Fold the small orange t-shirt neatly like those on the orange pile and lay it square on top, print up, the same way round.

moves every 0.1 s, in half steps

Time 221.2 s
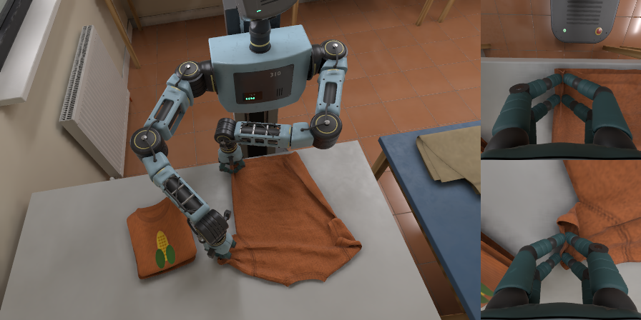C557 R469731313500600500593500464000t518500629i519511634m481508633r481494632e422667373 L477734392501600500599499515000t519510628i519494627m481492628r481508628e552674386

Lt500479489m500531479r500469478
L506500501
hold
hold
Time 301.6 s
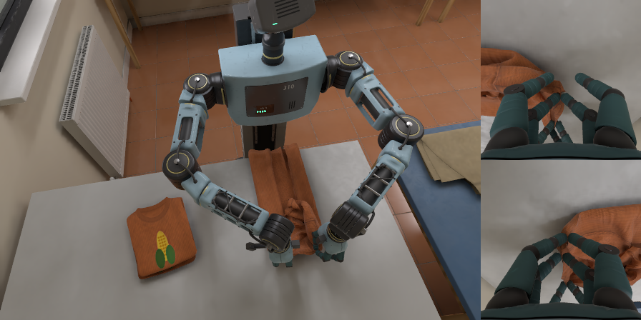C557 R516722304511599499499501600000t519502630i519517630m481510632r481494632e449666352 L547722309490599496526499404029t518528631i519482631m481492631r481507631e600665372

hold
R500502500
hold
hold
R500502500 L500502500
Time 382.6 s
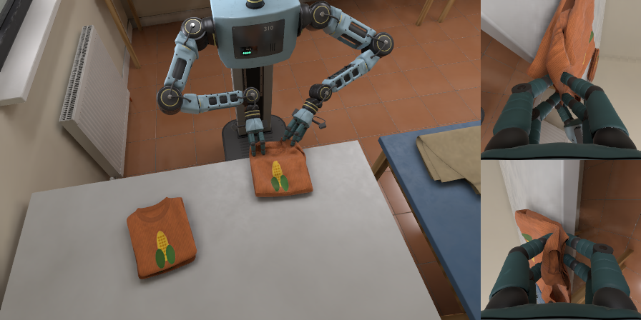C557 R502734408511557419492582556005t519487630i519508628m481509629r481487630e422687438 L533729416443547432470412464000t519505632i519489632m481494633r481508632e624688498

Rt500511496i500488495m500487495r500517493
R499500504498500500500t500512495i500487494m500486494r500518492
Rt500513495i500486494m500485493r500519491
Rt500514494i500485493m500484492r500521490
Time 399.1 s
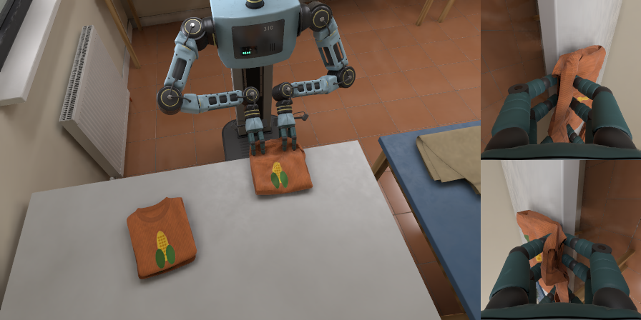C557 R502734408512556418492583555003t518488630i519507628m481507628r481488630e422687438 L532734412507557418505418443005t519512630i519491629m481492628r481511629e594718492

Lt500488495i500513494m500513494r500485493
L500500502498500500500i500515493m500514493r500484492
Lt500487494i500516492m500515492r500482491
L502500502t500486494i500517492m500516492r500481491
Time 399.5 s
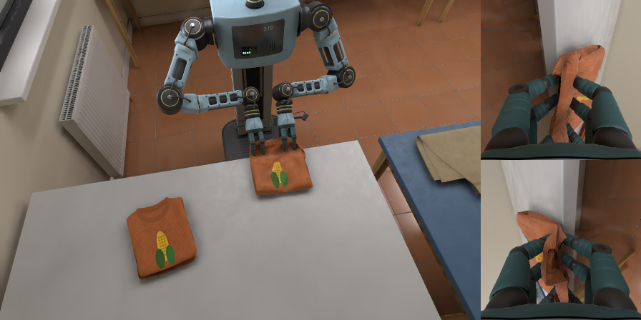C557 R502734408512556418492583555003t518488630i519507628m481507628r481488630e422687438 L532734412507556418505417444004t519512630i519491629m481493629r481511629e595718492

Lt500485493i500518491m500517491r500480490
Lt500484493i500519490m500518490r500479489
L500500502t500483492i500520489m500520489r500478488
Lm500521488r500477487
Lt500482491i500522488m500522487r500476486
Li500523487r500474485
Lt500481490i500524486m500524486
Lt500480489i500525485m500525484r500473483
R500502500502500500500 Lt500479489r500472483
R498492498506500501500 L500490500504500501500i500526484m500526483r500470482
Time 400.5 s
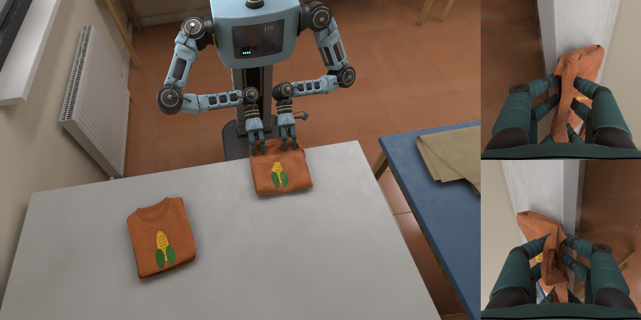C557 R502734408512556418492583555003t518488630i519507628m481507628r481488630e422687438 L532734412507556417505417444003t519511630i519492628m481493629r481510630e595718492

R498482498510500501500 L500480498510500501500t500478488i500527483m500527482r500470481
R501472496514500502500 L501470496514500502500t500477488i500528482m500528481r500469480
R501466494514500502500 L501466494516500502500t500476487i500529481m500529480r500468479
R501464494514500502500 L501462494516500502500t500476486i500530480m500530479r500467478
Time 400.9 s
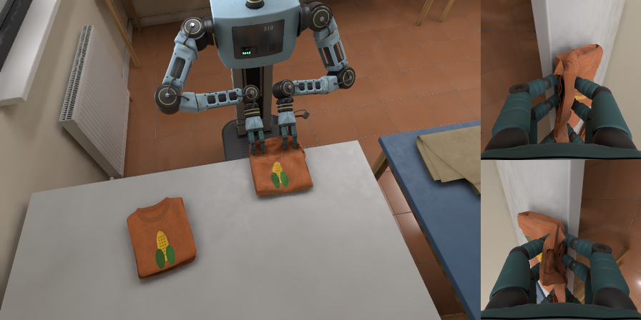C557 R502731408511561422492579560002t518488630i519507628m481507628r481488630e421685437 L532731412507561421505421439002t519511630i519492628m481493629r481510630e594718489

R501462494514500502500 L501462494516500502500t500475486i500531479m500531478r500466477
R501462492516500502500 L501462492514500502500t500475485i500531478m500532477r500466476
R501462490516500502500 L501462492514500500500
R501460490516500502500 L501460490516500500500
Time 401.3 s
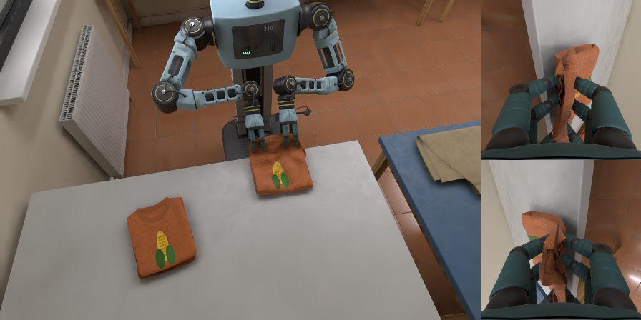C557 R502725406511568427491574567002t518488630i519507628m481507628r481488630e421681436 L533725410506567426506426433002t519511630i519492628m481493629r481510629e591717484

R501458490518500502500 L501460490518500501500
R502458488520500503500 L502458488520500503500
R504458486520500503500 L502456488520500503500
R504456484520500503500 L502456486520500503500
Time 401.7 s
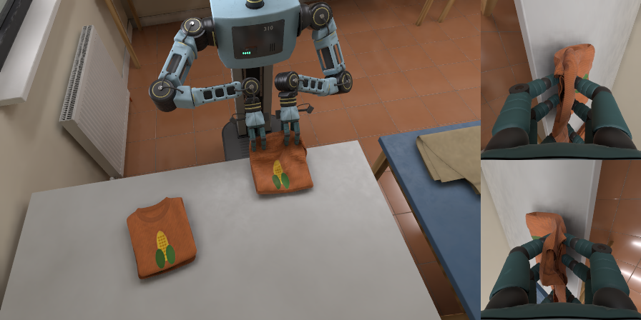C557 R502719404509575435489566574002t518488630i519507628m481507628r481488630e421677435 L533719409506575434507434425002t519511630i519492628m481493629r481510629e588715478

R504456484520500503500 L502456484520500501500
R502456482520500503500 L501456482520500501500
R502458482520500503500 L502458482520500501500
R503458480518500502500 L502458482520500503500
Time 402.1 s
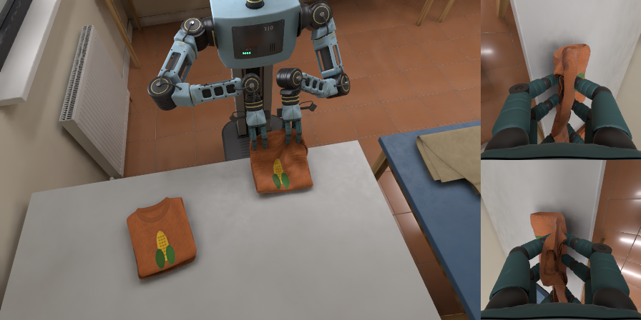C557 R502712401508582443489557581002t518488630i519507628m481507628r481488630e422673434 L533712406505582443507443418002t519511630i519492628m481493629r481510629e583711470

R502460482518500502500 L503460480518500502500
R503462480518500502500 L503462478518500502500e494454455
R503462478518500502500 L503462478516500500500e509440451
R504462474516500502500 L503462476516500500500e517432452
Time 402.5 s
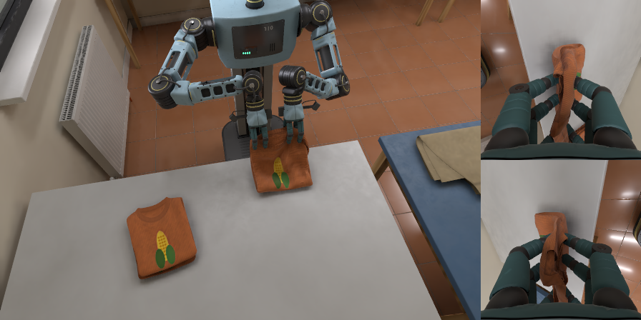C557 R503707398507588452488548587002t518488630i519507628m481508629r481488630e424670433 L533706402504587452507451413002t519511630i519492628m481493629r481509629e581704463

R506460473516500502500 L506460475516500502500e514432456
R504462472516500502500 L506460473516500502500i500532477e510436461
R504462472514500502500 L506460471514500502500e505438464
R504464472514500502500m500468477 L504462470514500502500e500440468
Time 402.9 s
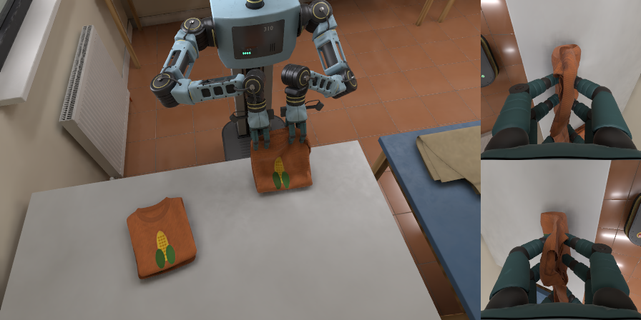C557 R504701393506592460487540591002t518489630i519507628m481508629r481489630e428667431 L534701398504591460508459409002t519510630i519492628m481493629r481509629e583694456

R504466472514500502500 L504464472514500502500e496444471
R504470474514500502500 L504468474516500502500e493448475
R503474476514500502500 L503474478516500502500e493452479
R504478482514500502500 L502480482516500502500e494458483
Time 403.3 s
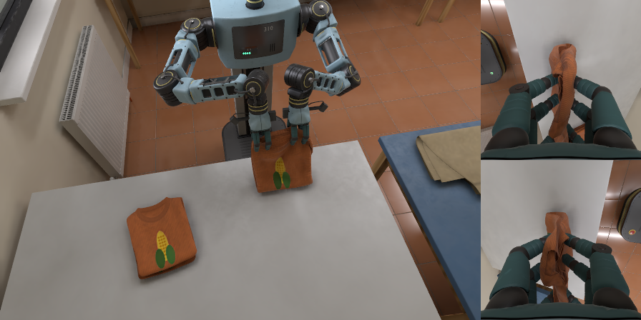C557 R504696389505595468487533594002t518489630i519507629m481508629r481489630e432664430 L535696393503595468508468406002t519510630i519492629m481493629r481509629e582685452

R502484488514500502500 L502484488514500502500m500532476e494462485
R503490494512500502500 L501490494510500501500
hold
L500496502
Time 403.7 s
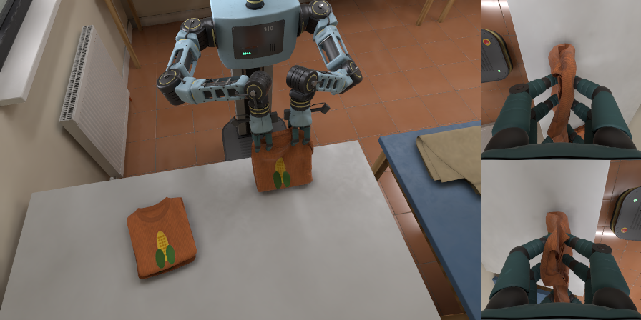C557 R505694387504597474486526596002t518489630i519508629m481508629r481489630e435662429 L535694391502597474508474404002t519510630i519492629m481493629r481509629e581681450

hold
hold
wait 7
R499496504 L500496502
R499486504e500484500 L500486502e500486500
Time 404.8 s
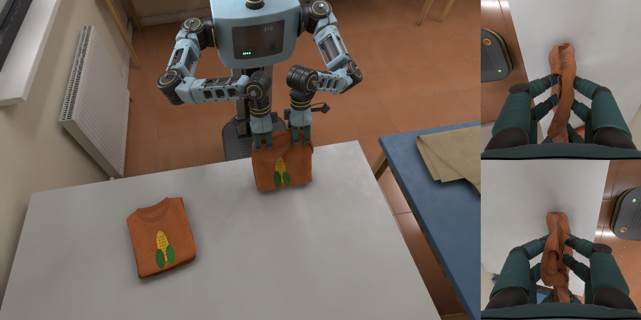C557 R505694387504597475486526596002t518489630i519508629m481508629r481489630e435662429 L535694392502597474508474404002t519510630i519492629m481493629r481509629e581680450

R500470502e500468500 L500470502e500468500
R500450502e500450500 L502450502e500450500
R500436502e502440500 L501436504e498438498
R499428504e502436500 L499428504e496434497
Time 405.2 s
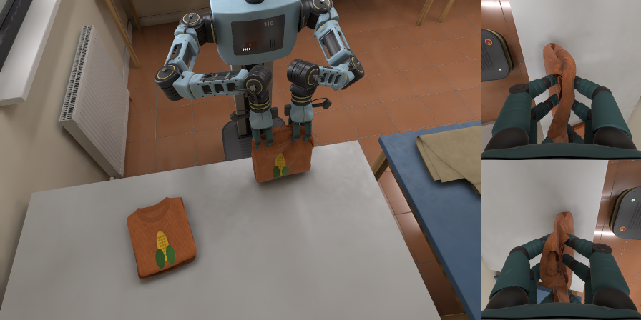C557 R505687387504597475486526596002t518489630i519508629m481508629r481489630e435656429 L535687391502597474508474404002t519510630i519492629m481493629r481509629e582674450

R500430502e502438500 L499430504e496434497
R500434502e502438500 L500434502e496436497
R500440502e502442500 L500440502e498440500
R500446502e500444500 L500446502e500444500
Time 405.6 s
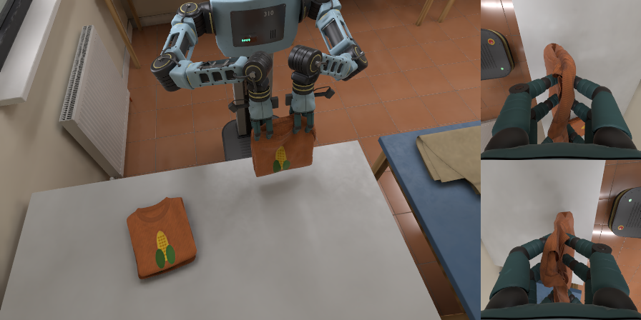C557 R505677387504597475486526596002t518489630i519508629m481508629r481489630e435645429 L535676392502597474508474404002t519510630i519492629m481493629r481509629e581664450

R500458502e500452500 L502458502e502452502
hold
hold
L500496502
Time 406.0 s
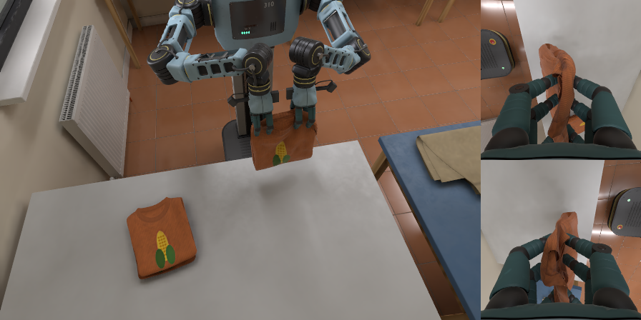C557 R505672387504597475486526596002t518489630i519508629m481508629r481489630e435640429 L535672392502597474508474404002t519510630i519492629m481493629r481509629e582658450

hold
hold
R499496504
hold
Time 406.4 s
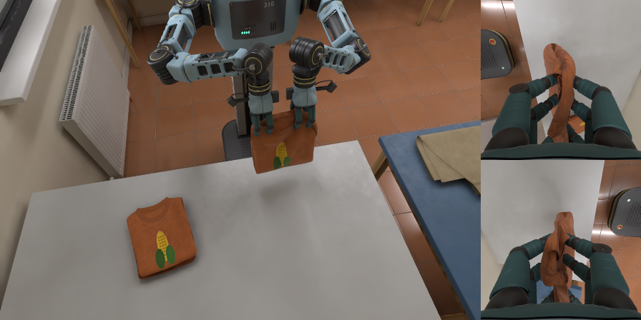C557 R505672387504597475486526596002t518489630i519508629m481508629r481489630e435639429 L535671391502597474508474404002t519510630i519492629m481493629r481509629e582658450

hold
hold
hold
hold
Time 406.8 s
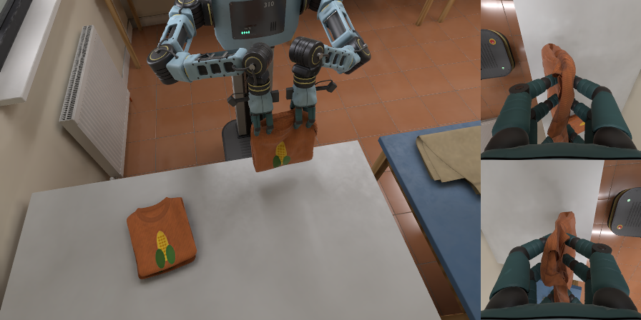C557 R505671387504597475486526596002t518489630i519508629m481508629r481489630e435639429 L535671391502597474508474404002t519510630i519492629m481493629r481509629e582658450

hold
hold
hold
hold
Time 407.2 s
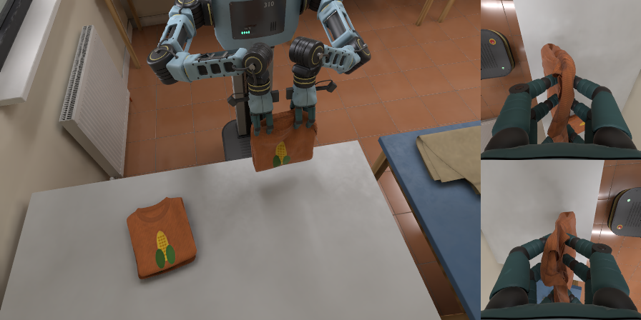C557 R505671387504597475486526596002t518489630i519508629m481508629r481489630e435639429 L535671391502597474508474404002t519510630i519492629m481493629r481509629e582658450

hold
hold
hold
hold
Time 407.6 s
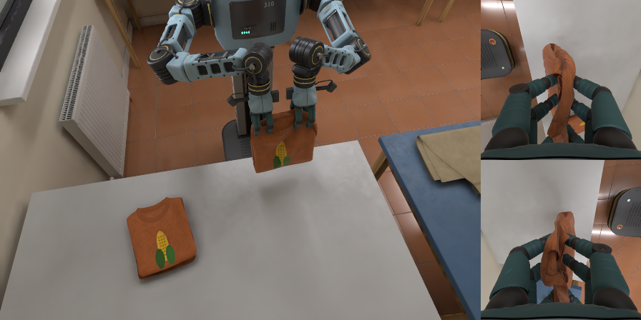C557 R505671387504597475486526596002t518489630i519508629m481508629r481489630e435639429 L535671391502597474508474404002t519510630i519492629m481493629r481509629e582658450

hold
B502497500
B504490501
B508482503
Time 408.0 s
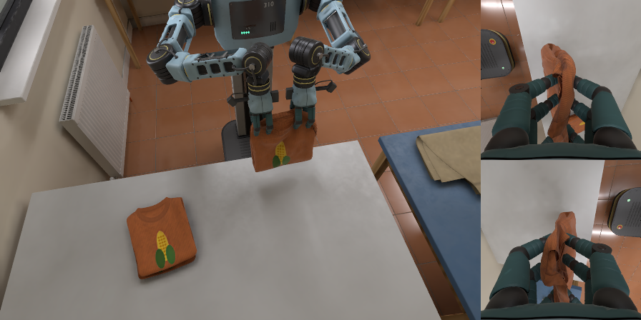C557 R504671387503597474486526596002t518489630i519508629m481508629r481489630e433639428 L534671391502597474509474404002t519510630i519492629m481493629r481509629e580658449

B511475504
B515468504
B517461505
B520455506
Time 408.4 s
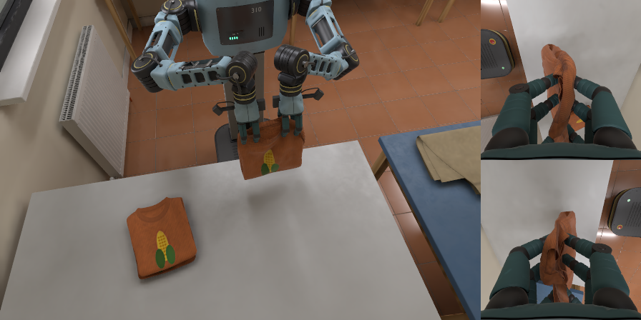C557 R493671378504597475485526595002t518489630i519508629m481508629r481489630e422639420 L523671383502597474510474404002t519510630i519492629m481493629r481509629e568658442

B522450507
B524445507
B526442508
B528439508
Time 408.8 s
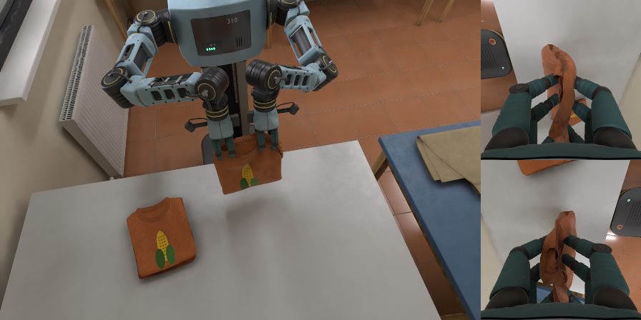C557 R474671365504597475483526595002t518489630i519508629m481508629r481489630e403639404 L504671370503597474512474404002t519510630i519492629m481493629r481509629e549658430

L498498502 B529437508
B529436509
B529436509
B528436508
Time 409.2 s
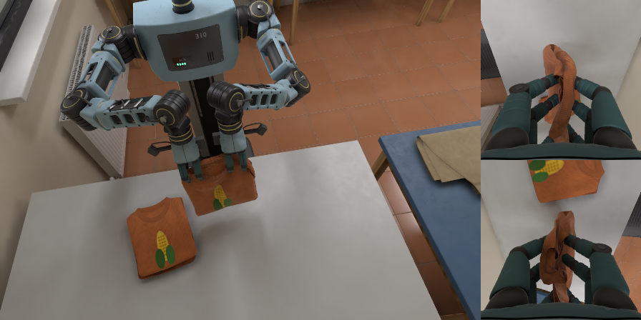C557 R452671347505597475480526595002t518489630i519508629m481508629r481489630e380639385 L483671353504597474514474405002t519510630i519492629m481493629r481509629e525658415

B527438508
B527441508
B525444508
B523448507
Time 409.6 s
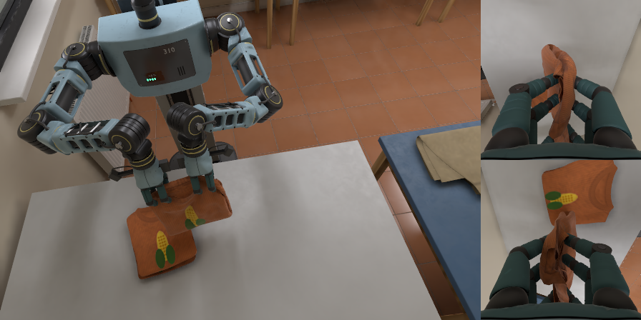C557 R432671331506597475478526594002t518489630i519508629m481508629r481489630e359639367 L462671338505597474517474405002t519510630i519492629m481493629r481509629e504658400

B521453506
B519459505
B515466505
B512472504
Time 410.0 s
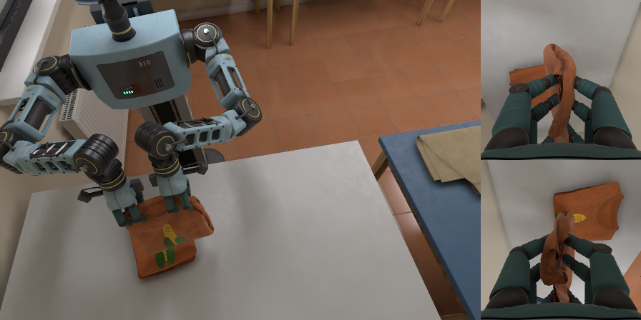C557 R418672319506597475477526594002t518489630i519508629m481508629r481489630e345639354 L448671326505597475518474405002t519510630i519492629m481493629r481509629e489658390

B509479503
B506487502
hold
hold
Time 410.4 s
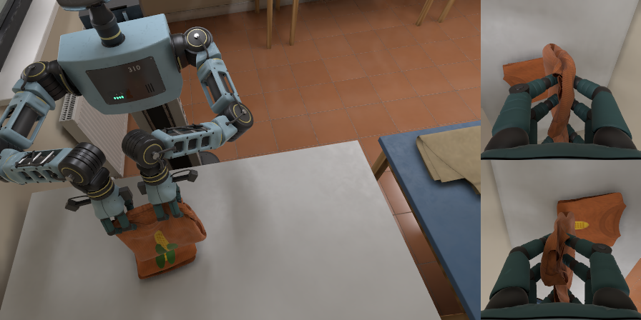C557 R414672314507597475476526594002t518489630i519508629m481508629r481489630e340639349 L443671322505597475519474405002t519510630i519492629m481493629r481509629e484658386

hold
hold
hold
hold
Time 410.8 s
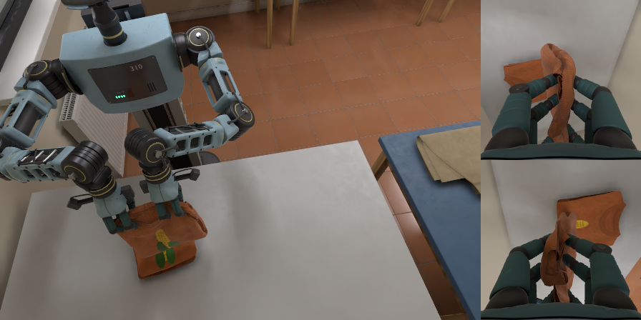C557 R415671315506597475476526594002t518489630i519508629m481508629r481489630e340639349 L444671323505597475519474405002t519510630i519492629m481493629r481509629e484658386

hold
hold
hold
hold
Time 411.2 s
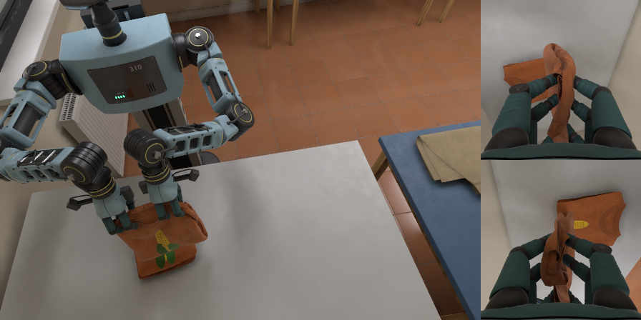C557 R415671315506597475476526594002t518489630i519508629m481508629r481489630e340639349 L444671323505597475519474405002t519510630i519492629m481493629r481509629e484658386

hold
hold
hold
hold
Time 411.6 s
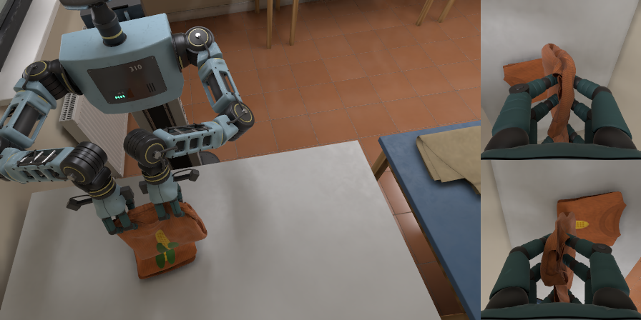C557 R414671315506597475476526594002t518489630i519508629m481508629r481489630e340639349 L444671322505597475519474405002t519510630i519492629m481493629r481509629e484658386

hold
hold
R495500491500498500500 L495500495500498500500
R491500481500494500500 L490500488500494500500e491486493
